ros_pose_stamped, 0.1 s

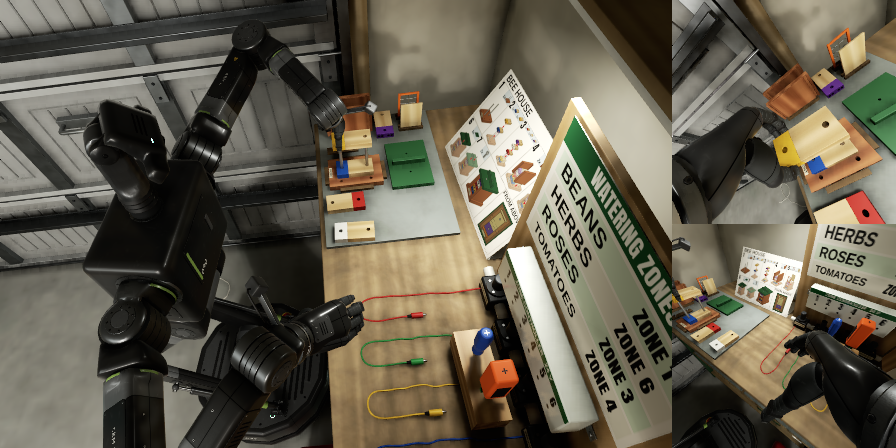R 367 -165 257, -19 46 -87, 92 39 0, 96, tips 15 -12 123, 21 106 124, 4 106 125, -13 107 122, -28 104 102. L 350 392 166, 0 0 -100, 13 -99 0, 50, tips 15 -14 124, 23 -79 125, 6 -79 125, -10 -43 56, -22 -41 51. Base. Camera 486 -492 1015, -12 57 -81, 99 7 -9
right_pose: {position: {x: 0.3669, y: -0.1651, z: 0.2571}, orientation: {x: -0.533, y: -0.806, z: -0.144, w: 0.215}}
right_gripper: {position: 0.0960}
right_thumb: {thumb_x: 0.0150, thumb_y: -0.0121, thumb_z: 0.1231}
right_index: {index_x: 0.0211, index_y: 0.1057, index_z: 0.1242}
right_middle: {middle_x: 0.0040, middle_y: 0.1063, middle_z: 0.1253}
right_ring: {ring_x: -0.0125, ring_y: 0.1067, ring_z: 0.1216}
right_little: {little_x: -0.0281, little_y: 0.1044, little_z: 0.1022}
left_pose: {position: {x: 0.3495, y: 0.3924, z: 0.1664}, orientation: {x: -0.998, y: -0.067, z: -0.001, w: 0.001}}
left_gripper: {position: 0.0498}
left_thumb: {thumb_x: 0.0148, thumb_y: -0.0140, thumb_z: 0.1243}
left_index: {index_x: 0.0232, index_y: -0.0789, index_z: 0.1253}
left_middle: {middle_x: 0.0059, middle_y: -0.0788, middle_z: 0.1251}
left_ring: {ring_x: -0.0101, ring_y: -0.0434, ring_z: 0.0556}
left_little: {little_x: -0.0219, little_y: -0.0413, little_z: 0.0507}
base: {forward: 0.0000, left: 0.0000, turn_left: 0.000}

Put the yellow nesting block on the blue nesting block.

right_pose: {position: {x: 0.3669, y: -0.1648, z: 0.2571}, orientation: {x: -0.533, y: -0.806, z: -0.144, w: 0.215}}
right_thumb: {thumb_x: 0.0149, thumb_y: -0.0120, thumb_z: 0.1231}
left_pose: {position: {x: 0.3508, y: 0.3932, z: 0.1588}, orientation: {x: -0.998, y: -0.067, z: -0.010, w: -0.004}}
left_gripper: {position: 0.0354}
left_thumb: {thumb_x: 0.0171, thumb_y: -0.0480, thumb_z: 0.1154}
left_index: {index_x: 0.0226, index_y: -0.0613, index_z: 0.1221}
left_middle: {middle_x: 0.0055, middle_y: -0.0611, middle_z: 0.1201}
left_ring: {ring_x: -0.0103, ring_y: -0.0437, ring_z: 0.0553}
left_little: {little_x: -0.0215, little_y: -0.0413, little_z: 0.0507}
base: {forward: -0.0001, left: 0.0001, turn_left: 0.000}
